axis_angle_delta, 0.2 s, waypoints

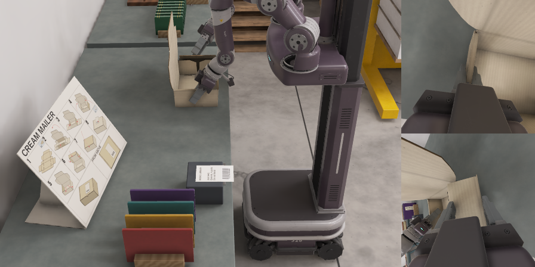R 434 -191 88, 57 48 -67, -3 -80 -60, 65. L 439 94 37, 56 0 -83, -1 -100 0, 14. Base. Camera 357 1808 1103, 3 -81 -58, -100 -1 -3

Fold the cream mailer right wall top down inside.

right position: -0.1 1.8 -0.1; rotation: -0.97 0.12 0.20 1.4; gripper: 6.0
left position: 0.1 -0.1 -0.2; rotation: -0.99 -0.05 -0.10 0.7; gripper: 0.0
base: 0.0 0.0 0.0
